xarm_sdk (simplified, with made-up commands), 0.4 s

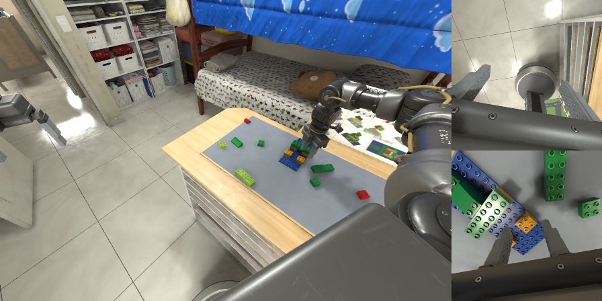R 451 -606 86, 0 0 -100, -98 21 0, 47. L 591 259 360, 0 0 -100, 0 -100 0, 110. Base. Head -26 46. Camera 123 -35 654, 63 -30 -72, -44 -90 0
right.set_servo_cartesian([450.9, -606.2, 85.5, -180.0, 0.2, -101.9])
right.set_gripper_position(366)
left.set_servo_cartesian([591.3, 259.2, 359.8, 180.0, 0.0, 0.0])
left.set_gripper_position(850)
base.move(0.0, 0.0, 0.0)
head.move(-25.8, 45.9)

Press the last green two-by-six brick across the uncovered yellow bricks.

right.set_servo_cartesian([450.5, -606.5, 85.5, -180.0, 0.2, -101.9])
left.set_servo_cartesian([591.3, 259.1, 359.8, 180.0, 0.0, 0.0])
base.move(0.0, 0.0, -1.9)
